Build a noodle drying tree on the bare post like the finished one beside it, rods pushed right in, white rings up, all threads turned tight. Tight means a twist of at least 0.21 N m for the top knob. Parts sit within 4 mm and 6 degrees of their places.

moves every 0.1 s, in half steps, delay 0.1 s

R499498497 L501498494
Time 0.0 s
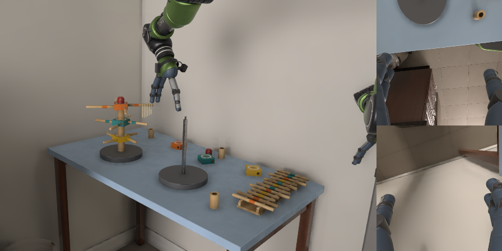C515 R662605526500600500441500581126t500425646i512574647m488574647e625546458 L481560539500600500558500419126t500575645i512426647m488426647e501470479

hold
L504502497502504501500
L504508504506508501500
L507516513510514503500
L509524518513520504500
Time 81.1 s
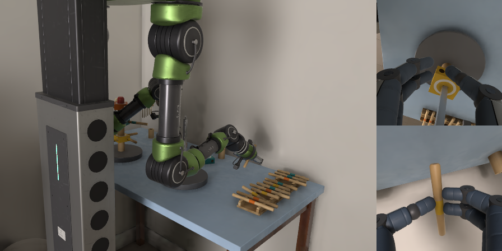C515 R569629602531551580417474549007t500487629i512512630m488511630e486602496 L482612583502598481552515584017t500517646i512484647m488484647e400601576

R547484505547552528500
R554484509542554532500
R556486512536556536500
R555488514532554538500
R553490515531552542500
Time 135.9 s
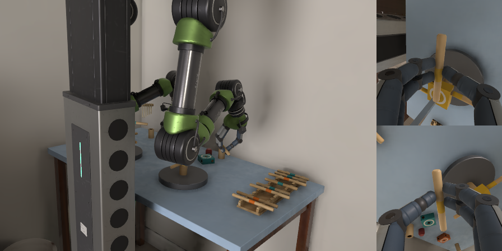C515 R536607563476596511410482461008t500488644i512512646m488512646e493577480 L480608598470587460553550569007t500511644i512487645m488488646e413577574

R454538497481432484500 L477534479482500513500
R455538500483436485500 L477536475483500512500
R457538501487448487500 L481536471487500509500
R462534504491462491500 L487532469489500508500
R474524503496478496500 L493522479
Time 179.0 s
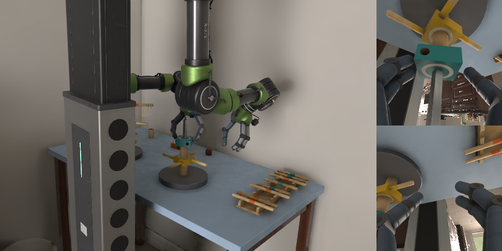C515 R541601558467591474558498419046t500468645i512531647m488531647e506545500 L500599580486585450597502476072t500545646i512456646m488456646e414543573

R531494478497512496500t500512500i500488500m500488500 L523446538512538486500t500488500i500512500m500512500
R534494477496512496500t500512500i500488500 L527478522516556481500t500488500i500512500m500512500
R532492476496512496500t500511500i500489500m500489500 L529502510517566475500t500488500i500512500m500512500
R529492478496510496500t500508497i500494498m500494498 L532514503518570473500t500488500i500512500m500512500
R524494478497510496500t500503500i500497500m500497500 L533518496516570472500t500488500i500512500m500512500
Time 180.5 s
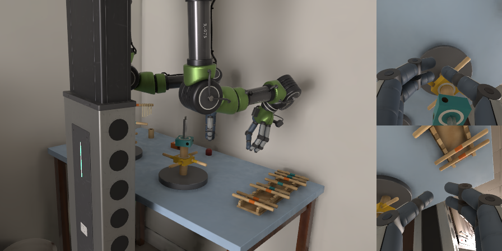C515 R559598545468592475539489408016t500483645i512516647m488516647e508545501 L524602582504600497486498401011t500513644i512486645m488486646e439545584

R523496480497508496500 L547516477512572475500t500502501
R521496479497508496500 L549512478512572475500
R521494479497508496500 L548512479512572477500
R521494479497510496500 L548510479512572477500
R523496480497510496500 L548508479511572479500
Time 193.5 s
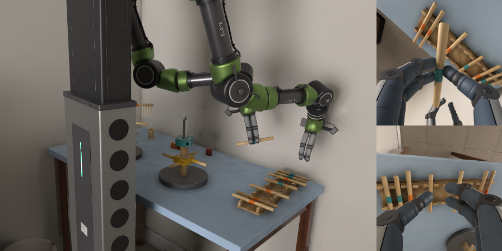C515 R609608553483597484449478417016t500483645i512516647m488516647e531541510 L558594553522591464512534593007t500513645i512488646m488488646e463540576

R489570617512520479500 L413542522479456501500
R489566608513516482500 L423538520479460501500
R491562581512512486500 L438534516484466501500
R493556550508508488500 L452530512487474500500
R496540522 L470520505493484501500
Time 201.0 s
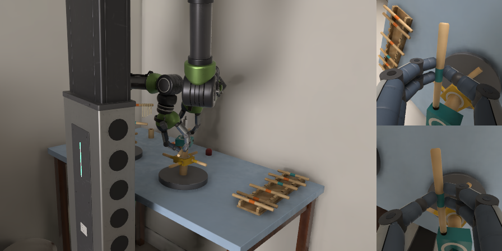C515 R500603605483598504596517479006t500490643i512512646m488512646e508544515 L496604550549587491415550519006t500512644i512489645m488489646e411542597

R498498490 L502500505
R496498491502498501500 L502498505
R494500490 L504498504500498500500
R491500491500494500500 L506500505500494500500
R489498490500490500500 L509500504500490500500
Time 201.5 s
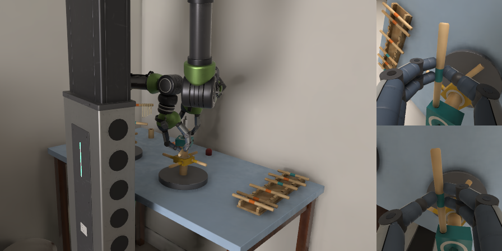C515 R499604603483598504596518479006t500490643i512512646m488512646e508544513 L497604551549587490415550518006t500512644i512489645m488489646e410542596

R487498489500486500500 L510500507500486500500
R487498487500486500500 L511500510500486500500
R489500486500490500500 L508500511
R492500485 L505500513502492501500
hold
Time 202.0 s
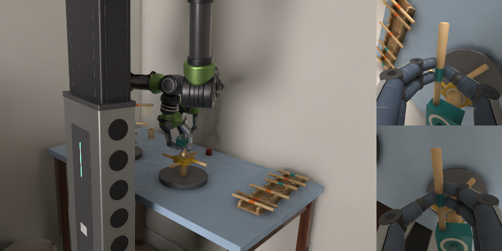C515 R497603601483598503598518487006t500490643i512512646m488512646e507544513 L499604553549587494414550511006t500512644i512489645m488489646e411542595

L500500509
hold
R498502495
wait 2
Rt500521488i500479490m500480490 L499500502t500478489i500520490m500520490
R499502497t500518490i500483492m500483492 L498500499t500482491i500517492m500516492
Rt500506497i500494498m500494498 Lt500494498i500506498m500506498
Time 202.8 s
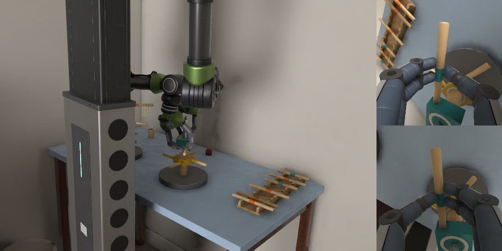C515 R496603600483598503598518488006t500490643i512512646m488512646e507545512 L500604553549587495414549510006t500512644i512489645m488489646e411542595

Rt500499500i500501500m500501500 L498500499t500501500i500499500m500499500
Rt500498500i500502500m500502500 Lt500502500i500498500m500498500
Rt500497500i500504500m500503500 Lt500503500i500497500m500497500
Rt500496500i500504500m500504500 Lt500504500i500496500m500496500
R498498499500498500500t500493501i500505500m500506500 Lt500506500i500494500m500494500
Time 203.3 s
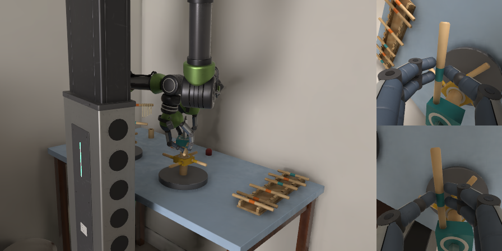C515 R496604600483598503598518488011t500487643i512515647m488515647e507545512 L499604553549587496414549510011t500515645i512487645m488487646e412542595

Li500495501
Rt500496502m500503500 Li500496501m500496501
Rt500498501 Lt500501501
R501500503 L498500495499500497500
R503500517500500504500t500499500 L495500478499500493500
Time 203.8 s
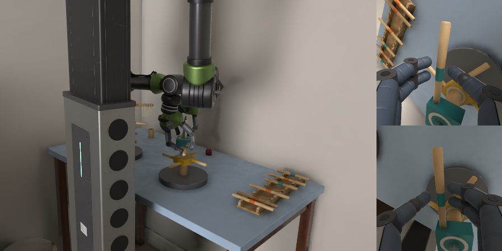C515 R496604600482598503598518489023t500480645i512520647m488520647e507544512 L499604553549587496414549510023t500521645i512481646m488481647e412542595

R506500537501500512500 L494502459499502488500
R510500556502500519500 L490504439497502483500
R515504568501500521500 L491504428496502480500
R521506571502500519500 L494500426496500480500
R526508564503500517500 L502494429495500482500
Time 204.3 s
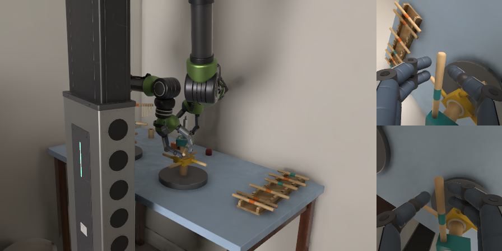C515 R498604610472596503595528489024t500479645i512520647m488520647e510542522 L498604543558581494420559510023t500521646i512481646m488480647e413542598

R531510545 L511486445
R531510522 L518482464
R521506506 L513486482
R512504499
R504500497500500500500 L502496496
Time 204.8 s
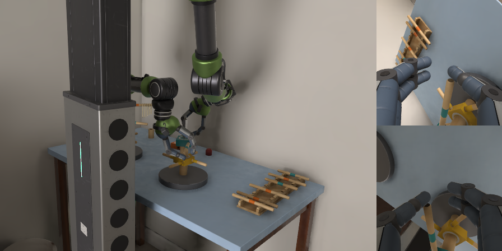C515 R504606618466594504593534490024t500479645i512520647m488520647e515538534 L501602534563577493423564508023t500521646i512481646m488480647e419543598

hold
hold
R499496497500502500500 L499496502
R499494493 L497494505
R497494487 L496494507
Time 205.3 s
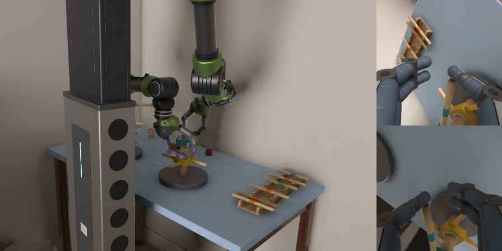C515 R504606618466594504593534489024t500479645i512520647m488520647e515538534 L501601534563577493423564508023t500521646i512481646m488480647e419543597

R495496487 L498496508
R495498488 L501500507
R494498490 L501500507
R494500486 L501500512
R494500481 L501500516
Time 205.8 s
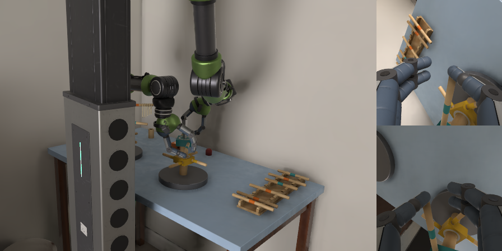C515 R504605617466594504593534488024t500479645i512520647m488520647e515539532 L501601536563577492423564508023t500521646i512481646m488480647e418543598

R495502479 L501502521
R495502478t500500501 L501502525t500501499
R495502478 L501502525
R495502478 L500502527
R496500480 L501502525
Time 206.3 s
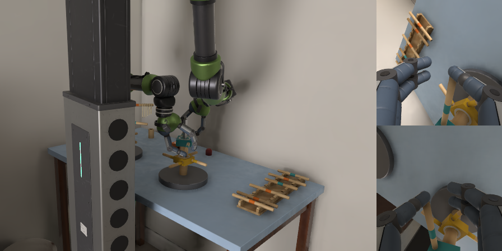C515 R503605613466594504593534488024t500478646i512520647m488520647e514540528 L502601539563577492423564508024t500522645i512481646m488480647e416542599

R495502478 L501502525
R495502478t500501499 L501502525t500499500
R495502478 L501502525
R496502480 L500502522t500499501
R497502483 L499500520
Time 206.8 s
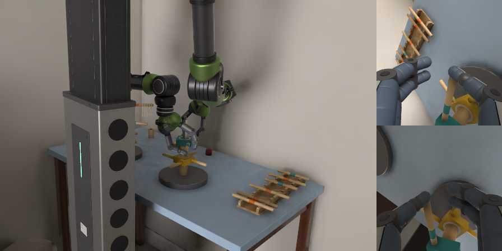C515 R503605610466594505593534488024t500479645i512520647m488520647e513541525 L502601542563577492423564507024t500522645i512481646m488480647e413542599

R495502487498498499500 L499500515
R495502487 Lt500499500
hold
hold
Rt500499500
Lt500498499
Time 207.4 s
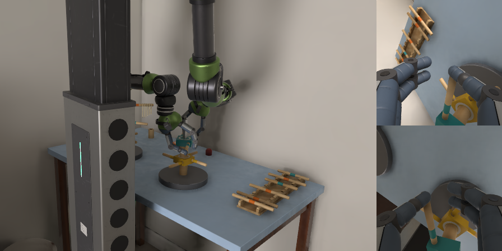C515 R503605610467594505593534488024t500479645i512520647m488520647e513542524 L502600544563577492423564507024t500522646i512481646m488480647e412542599

R497502492 L498502504
R498502499 L496502498
R497502505 L497502492
R497502510 L497500487
R498500508 L497500487
hold
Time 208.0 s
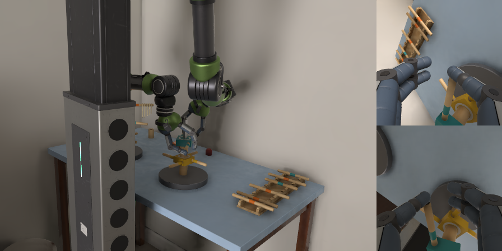C515 R503606611466594504593534489024t500479645i512520647m488520647e513541526 L502601542563577493423564508023t500520645i512481646m488480647e413542599

Lt500501500
hold
hold
R509478500 L486482497
R518454500t500504500i500496500m500496500 L471464499500502500500t500497500i500503500m500504500
R531424500497506501500t500504499i500497499m500497499 L463446502503506499500t500497499m500504499
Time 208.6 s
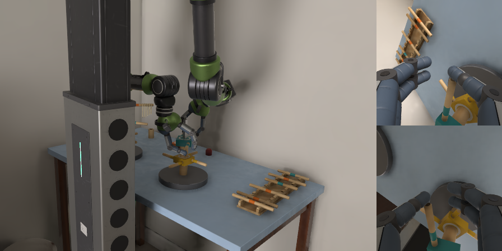C515 R503605611466594504593534489024t500479645i512520647m488520647e513541526 L501600542563577493423564508024t500521645i512481646m488480647e414542599

R545404495491514504500t500513495i500490496m500489496 L470438507505514498500t500487495i500510497m500511496
R561390486485526508500t500503499i500498499m500497499 L492440516513526497500t500498499i500502499m500503499
R573386474476536513500t500510496i500491497m500491497 L517448524518538495500t500490496i500508497m500509497
R580386464472544515500t500496503i500503502m500503502 L538458528521544497500t500504503i500497502m500496502
R581386458470548516500t500503500i500498500m500498500 L548466528523548498500t500498500i500503500m500502500
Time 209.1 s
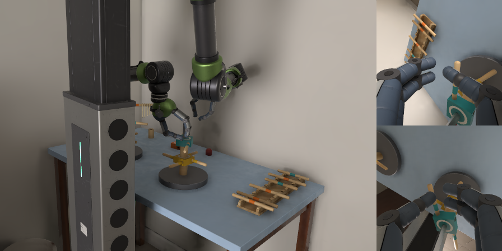C515 R514585610463593501589536474008t500487643i512513644m488513645e516541525 L497588544563577488426564523009t500513643i512487645m488488645e410541603

R581386453467550517500t500494503i500505502m500505502 L556470530525552499500t500506503i500496502m500494502
R583388450467552517500 L561472530525554499500t500504502i500497501
R585390451467554517500 L566472528527556500500
R588394450466554514500i500502501 L572472527529556501500
R589398451468556515500 L580468528532558503500
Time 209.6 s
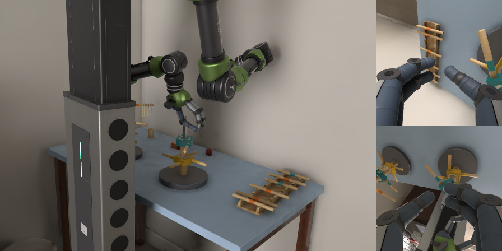C515 R532560600451587497567535434014t500484645i512515646m488515646e522541523 L510581551557579478444557560015t500517645i512485646m488485646e414543594

R593404452469558513500 L585466527534558503500
R597416452471562513500 L588460526535558506500
R602430452475562510500 L587456523535558506500
R601452454479560505500 L577452520534556508500
R597476457484554501500 L566452515531552509500
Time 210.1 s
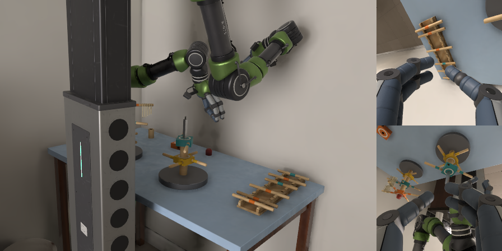C515 R553540590441581503527522406015t500483645i512516647m488516646e532538522 L528574557544587476476537590016t500517646i512484646m488484646e432545584

R583496463488544496500 L547460508526544511500
R565508472492534494500 L532468503520534510500
R538510483496520496500 L515480501511520505500
hold
hold
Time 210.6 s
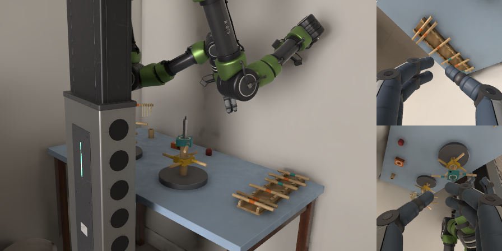C515 R571538583445582514496514401015t500483645i512516647m488516646e537538519 L539566559530593480503520598016t500517646i512484646m488484646e446544578

R497498501
R497498501
L498500499
hold
R496498500
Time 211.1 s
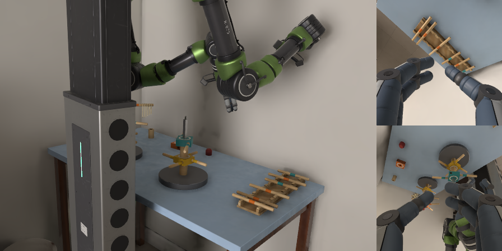C515 R571538583445582514495514401015t500483645i512516647m488516646e537538518 L539566559530593480504520598016t500517646i512484646m488484646e447544578

R495498502
hold
hold
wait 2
R497502501 L498502499
R497510501e500512500 L498512499e500512500
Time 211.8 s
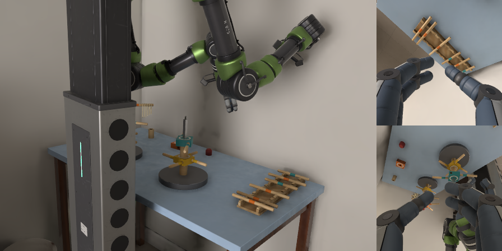C515 R571538583445582514495514401015t500483645i512516647m488516646e537538518 L539566559530593480504520598016t500517646i512484646m488484646e447544578

R496526500e500528500 L497526501e500526500
R496542498e500542500 L496542500e500542500
R496554498e496550498 L497554501e497550501
R498560499e496552498 L498560499e497552501
R497556501e498552499 L498556499e500552500
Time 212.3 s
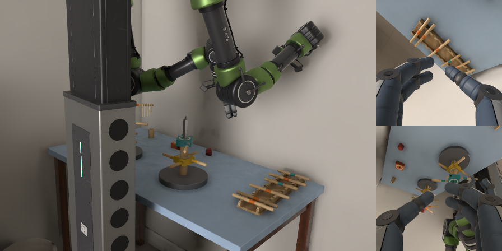C515 R571545583445582514495514401015t500483645i512516647m488516646e536544518 L539573559530593480504520598016t500517646i512484646m488484646e446550578

R497552501e500552500 L496552500e500552500
R497552501e500552500 L496552500e500552500
R497550501e500552500 L496552500e500552500
R496548500e500552500 L497550501e503552499
R496548498e500552500 L498550499e503552499
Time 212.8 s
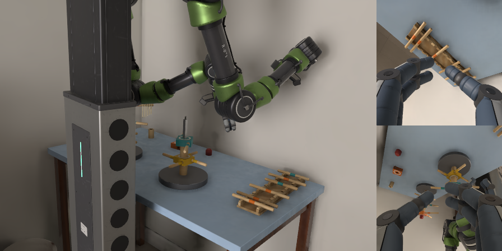C515 R571558583445582514495514401015t500483645i512516647m488516646e536555518 L539585559530593480504520598016t500517646i512484646m488484646e446562579

R498548499e500552500 L498548499e503552499
R498550499e500552500 L498550499e503552499
R497550501e502552501 L497548501e503552499
R497544501e504550502 L497544501e503552499
R497532501e505544503 L497532501e505546498
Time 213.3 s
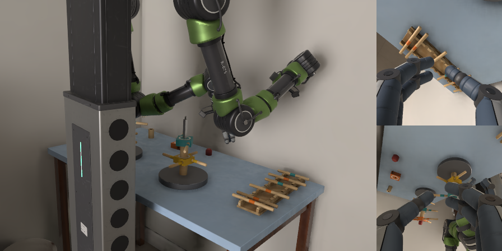C515 R571569583445582514495514401015t500483645i512516647m488516646e536567518 L539596559530593480504520598016t500517646i512484646m488484646e446573579

hold
hold
hold
hold
R513512493498508495500 L501494498505508503500
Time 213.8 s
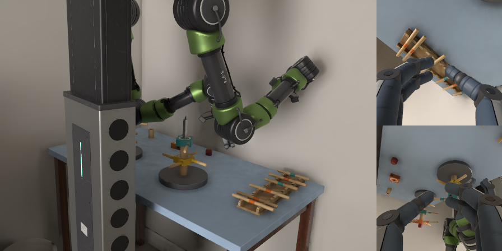C515 R571573583445582514495514401015t500483645i512516647m488516646e537572519 L539600559530593480504520598016t500517646i512484646m488484646e447579578

R534524486497518492500 L506486496509516504500
R557544479495528487500 L510480494512526508500
R571564477494536481500 L509478491514532512500
R574586481492540476500 L500480491514536512500
R573600487491544469500 L487486494513536513500
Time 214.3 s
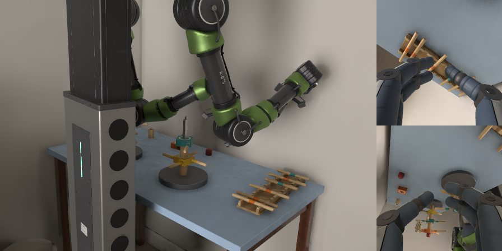C515 R580580580453586520482512402015t500483645i512516647m488516646e535573516 L541598558524596483516514598016t500517646i512484646m488484646e451578577

R572610495489546463500 L475494496512532512500
R569614501488546461500 L468502497512530512500
R569616505486546460500 L464510500509528513500
R572614509486546457500 L466516501509526513500
R570608512487542458500 L469520500510524516500
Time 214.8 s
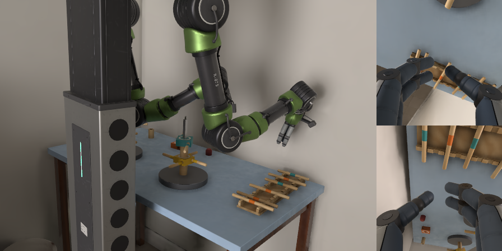C515 R597604579483596523453513413015t500483645i512516647m488516646e526577511 L536597557510599488539508592016t500517646i512484646m488484646e451578576

R564600516488536461500 L470522498510524516500
R548584515492524471500 L474522498509522513500
R531568513495514479500 L478518500506518510500
R513540509 L485510499
R503520504 L491504500
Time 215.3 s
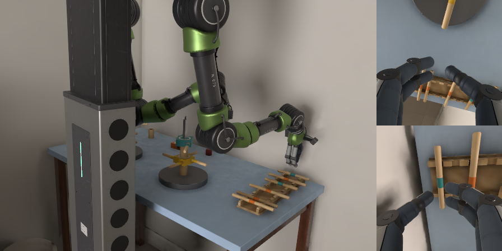C515 R611625582511598516437519424016t500483645i512516647m488516646e522578511 L530601557498600494553507584016t500517646i512484646m488484646e449578577

R499504502501502498500 L496500500502502501500
R497500501
L498500499500500500500
R497500501
R499514502
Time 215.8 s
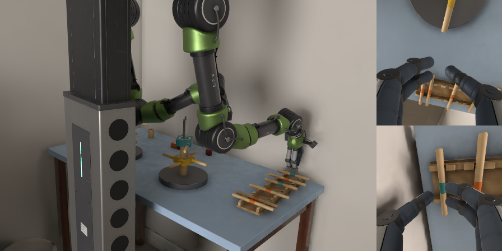C515 R612627582513598516437521425016t500483645i512516647m488516646e522578511 L529602557496600495555506583016t500517646i512484646m488484646e448579577

R501528503
R502542505
R501548503m500501500
R499542502t500503499i500497499m500498500
R498530499t500501500i500498500m500499500
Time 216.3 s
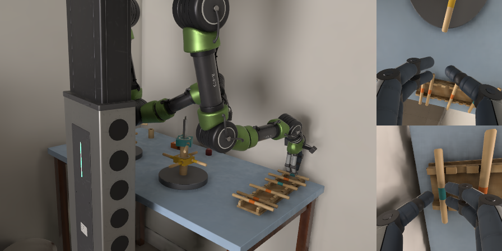C515 R612634583513598516437520425016t500483645i512516647m488516646e523577512 L529602557496600494555507583016t500517646i512484646m488484646e448579577

R498516499t500503499i500497499m500498499
Rt500507497i500494498m500495498
Rt500501500i500499500m500499500
Rt500504499i500497499m500497499
R497498501t500507497i500494498m500494498
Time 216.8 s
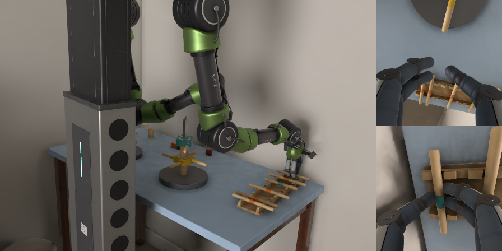C515 R612638583513598516437521425009t500487644i512513646m488514645e523577512 L529602557496600494555507583016t500517646i512484646m488484646e448579577

Rt500509496i500493497m500493497
Rt500508497i500493498m500493498
Rm500493498
hold
Ri500493497
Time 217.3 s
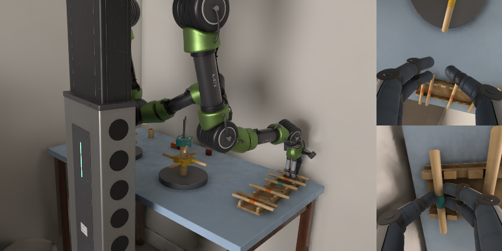C515 R612638583513598516437521425008t500488644i512512646m488513645e523577512 L529602557496600494555507583016t500517646i512484646m488484646e448579577

Rt500508497m500493498
hold
R498494499
R498476499
R498452499 L499496502502500501500
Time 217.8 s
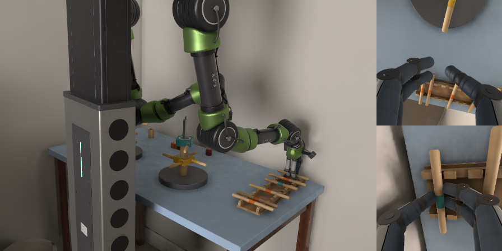C515 R612638583513598516437521425007t500488644i512512645m488512646e523577512 L529602557496600494555507583016t500517646i512484646m488484646e448579577

R497434496 L513478511507504504500
R492428489499500502500 L530456521517510506500
R483446471497500505500 L555428525531518509500
R478468455498500508500 L573408519546522512500
R482486442498500508500 L586394502551522514500
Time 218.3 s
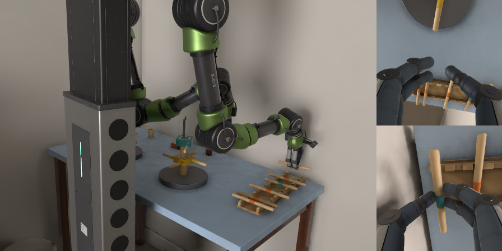C515 R611626581513598515436520425007t500488644i512512645m488512646e522578511 L534596561493600504559501581016t500517646i512484646m488484646e455577574

R500490437501498507500 L593392488551518514500
R538478441505498507500 L606418485538506512500
R576460446510496507500 L617454493521494511500
R596440447512494508500 L625504513498482508500
R595426444510494512500 L624540533482476505500
